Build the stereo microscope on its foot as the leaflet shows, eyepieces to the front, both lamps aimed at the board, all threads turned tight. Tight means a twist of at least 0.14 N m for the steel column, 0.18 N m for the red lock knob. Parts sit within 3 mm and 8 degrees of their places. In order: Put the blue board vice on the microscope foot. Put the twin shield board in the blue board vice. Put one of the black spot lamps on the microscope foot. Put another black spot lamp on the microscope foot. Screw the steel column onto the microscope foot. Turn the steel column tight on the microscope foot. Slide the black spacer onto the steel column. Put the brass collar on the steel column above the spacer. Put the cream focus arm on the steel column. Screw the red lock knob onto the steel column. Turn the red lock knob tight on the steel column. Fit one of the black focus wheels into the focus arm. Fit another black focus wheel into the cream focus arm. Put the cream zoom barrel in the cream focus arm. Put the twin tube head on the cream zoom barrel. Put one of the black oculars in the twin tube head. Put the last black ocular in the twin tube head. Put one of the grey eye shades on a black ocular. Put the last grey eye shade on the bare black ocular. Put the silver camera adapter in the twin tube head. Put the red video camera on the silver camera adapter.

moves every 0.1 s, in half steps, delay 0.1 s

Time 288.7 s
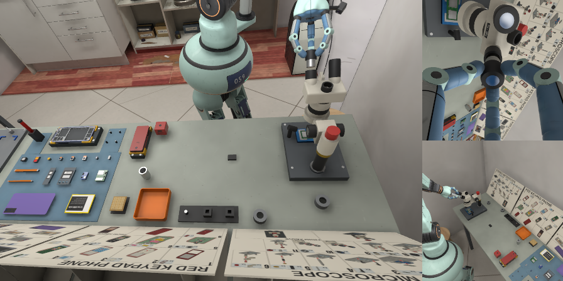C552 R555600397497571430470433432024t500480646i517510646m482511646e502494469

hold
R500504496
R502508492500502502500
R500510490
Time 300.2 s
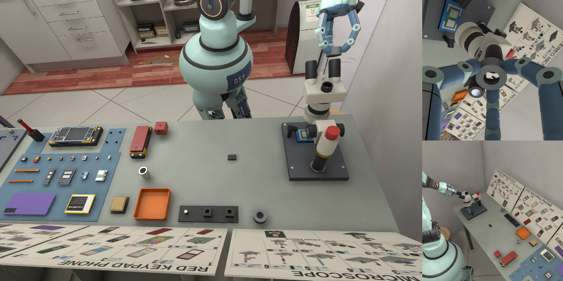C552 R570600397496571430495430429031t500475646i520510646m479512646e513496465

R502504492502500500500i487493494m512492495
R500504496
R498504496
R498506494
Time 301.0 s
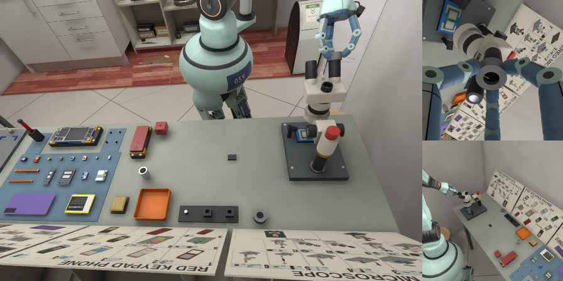C552 R570602394496573431495431428031t500475646i519511646m479512646e514497464

R500500500
hold
R500502500
R500504496
R500508492
R500508490498502500500
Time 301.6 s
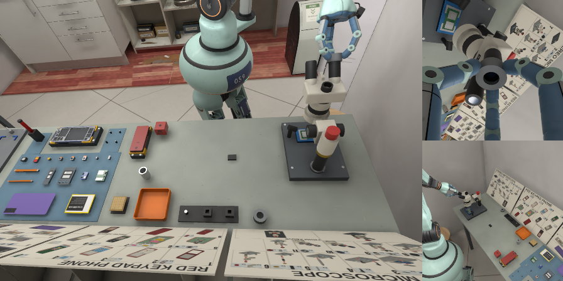C552 R570602393496573431495431428031t500475646i519511646m479512646e515497463

R500506494
hold
hold
R500500500
hold
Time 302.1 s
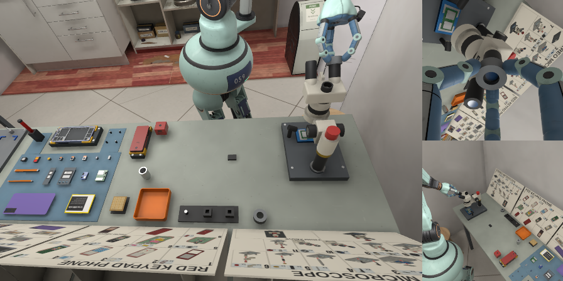C552 R570603392496572431494431428031t500475646i519511646m479512646e516497462

Rt500508497i491494496m510495496
Rt500503499i497498499m503498499
Rt500499500i501501500m499500500
Rt500497500i502502500m497501500
Rt500495500i504502500m496502500
Rt500491500i509505500m492504500
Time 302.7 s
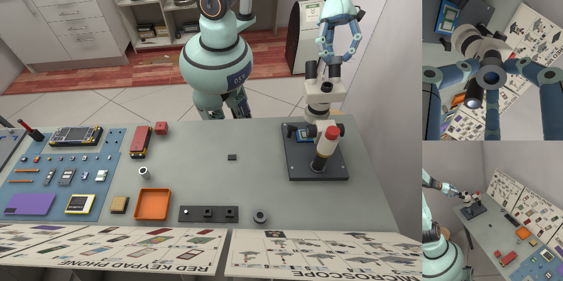C552 R570603392496572431494431428035t500473646i521512647m477513646e517497462

Rt500494500m495503500
Ri505503500m497502500
hold
hold
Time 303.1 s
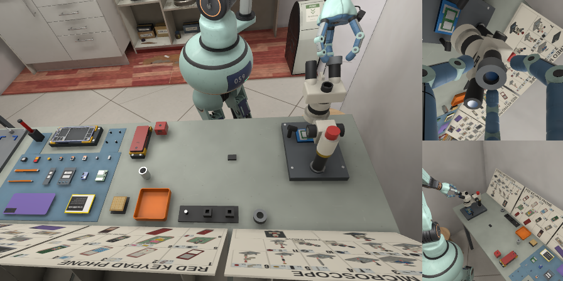C552 R570603392496572431494431428051t500466646i529517647m471516646e517497462

R500482516t500499500i501501500m499501500
R496464528502500500500
R480450510506500500500
R464444478512500500500
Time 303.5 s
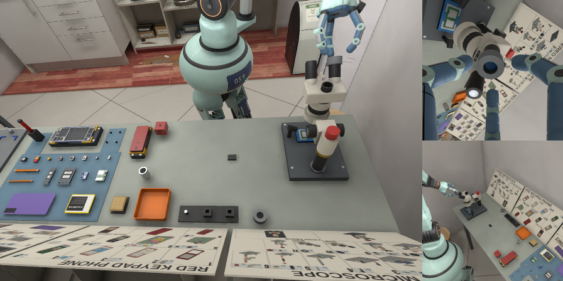C552 R570598396496573431495431428053t500465646i530517647m470517646e513496465

R450452444518500500500
R443470422520500500500
R445498410522498500500
R449522404524498502500
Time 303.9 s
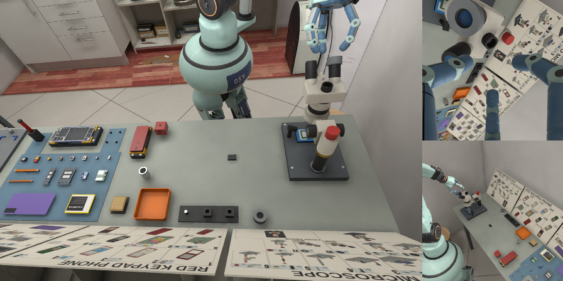C552 R559590383497581442494442419053t500465646i530518647m470517646e503494468

R453540404522500502500
R455548412522500500500
R455554414522498500500
R453558416522498500500
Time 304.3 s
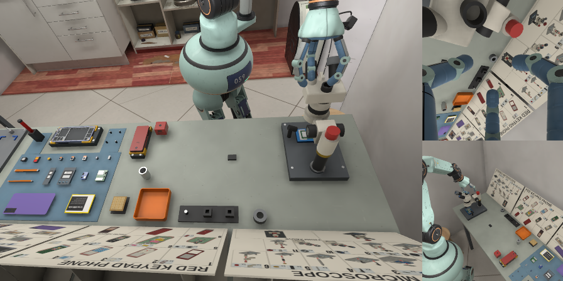C552 R548599363497591458494458410053t500465646i530518647m470517646e509497456

R453562420520498500500
R453564422520498500500
R453566422520500500500
R453566424518500498500
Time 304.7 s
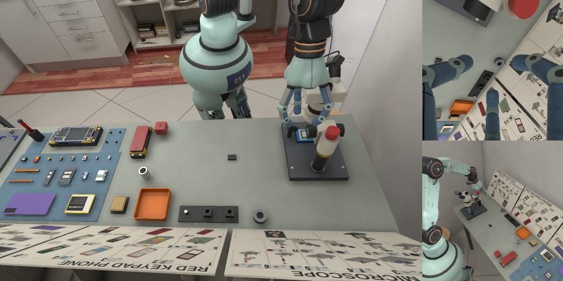C552 R538613346498596473495473404053t500465646i530518647m470517646e513505435

R453568424518498498500
R455568424516498500500
R455570424516500500500
R455570426514500500500
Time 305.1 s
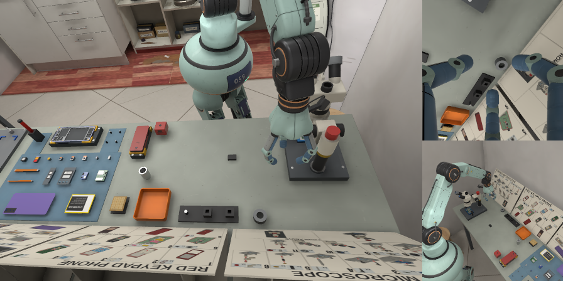C552 R527628330499599487495487401053t500465646i530518647m470517646e512520414

R453570426512500500500
R453570428510500500500
R459576434508500500500
R466580444506500500500
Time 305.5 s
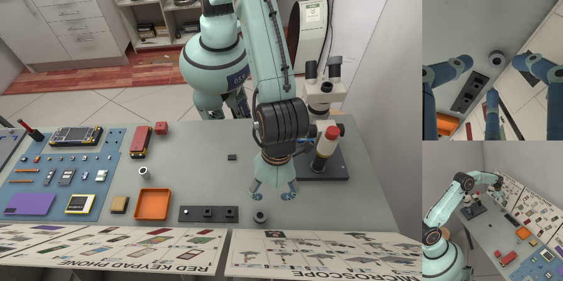C552 R517644314500600498495498400053t500465646i530518647m470517646e508542396

R478572464
R492556484
R500530496498500500500
hold
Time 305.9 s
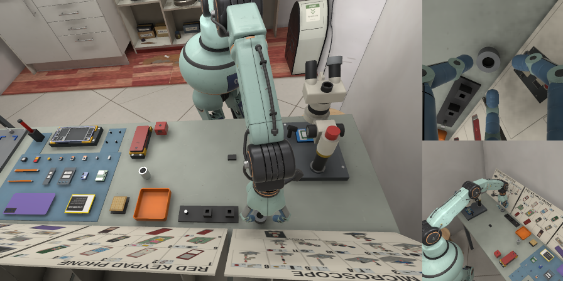C552 R513658308500600500495500400053t500465646i530518647m470517646e505561388

R500500500
hold
hold
R494508504
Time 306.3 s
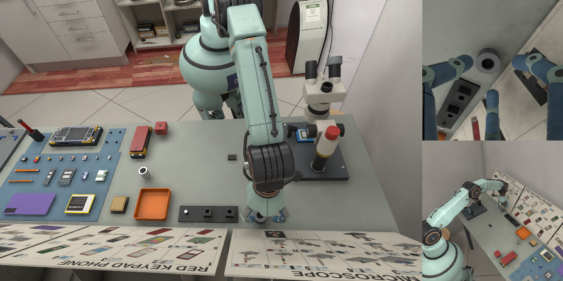C552 R513659308500600500495500400053t500465646i530518647m470517646e506561388

R488518508
R490526506
R496532502
R500532500
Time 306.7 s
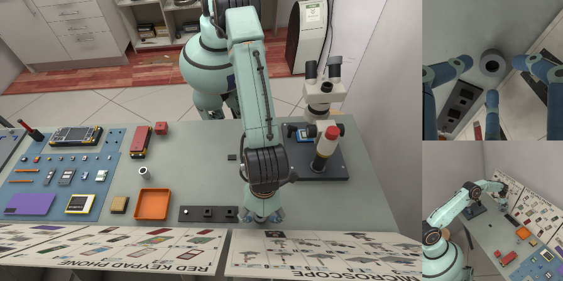C552 R511663309500600500495500400053t500465646i530518647m470517646e505562387

R502526500
R502518500
R500510500
hold
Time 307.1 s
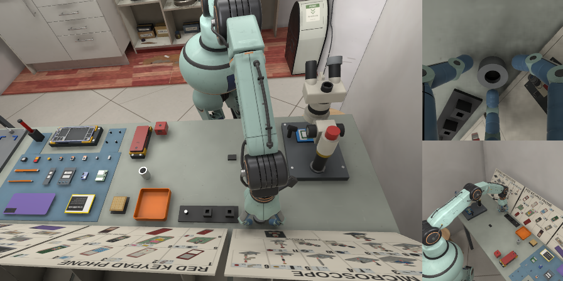C552 R511668309500600500495500400053t500465646i530518647m470517646e505566387

R500502500
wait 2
Rt500504500i496497500m504498500
hold
Rt500504500i496497500m504498500
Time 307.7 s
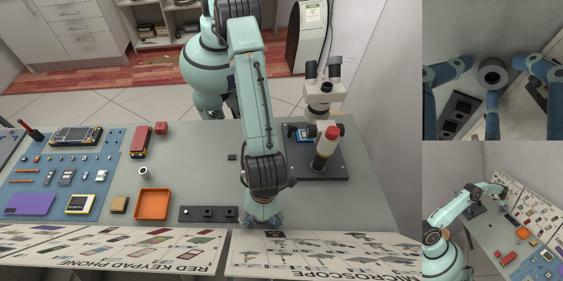C552 R511669309500600500495500400052t500466646i529517647m471517646e505566386

Rt500504500i495498500m504498500
Rt500504500i495498500m504498500
Rt500504500i495498500m504498500
Rt500504500i496497500m504498500
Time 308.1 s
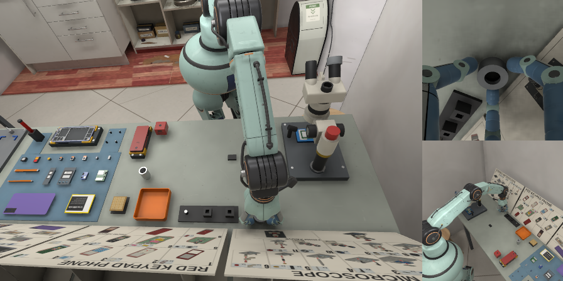C552 R511669309500600500495500400040t500472646i524514647m476514646e505566386

Rt500504500i496497500m504498500
Rt500501500i498499499m501499500
Rt500504498i493496497m506496497
Rt500508496i488493494m511493494
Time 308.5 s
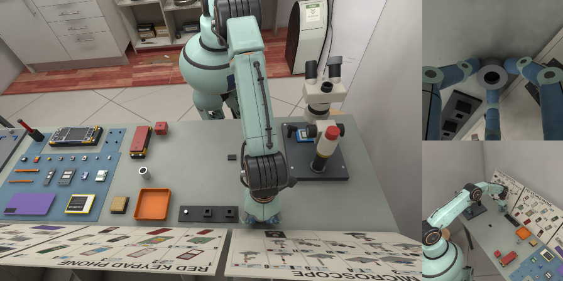C552 R511668309500600500495500400034t500474647i521512647m478513647e505566386

Rt500510496i486492494m514492494
Ri487492494
Rm513494495
hold
